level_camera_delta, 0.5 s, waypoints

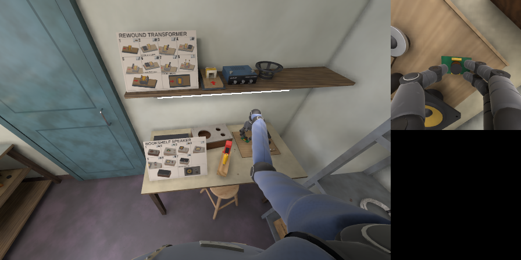R 454 929 824, 0 100 1, -68 0 73, 35, tips 0 -29 176, 15 27 178, -15 28 178. Base. Head -5 45. Camera 1751, 0 71 70, 100 0 0

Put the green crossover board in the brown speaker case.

R500502499500500500493t500504500i500497500m500495500 B500500500
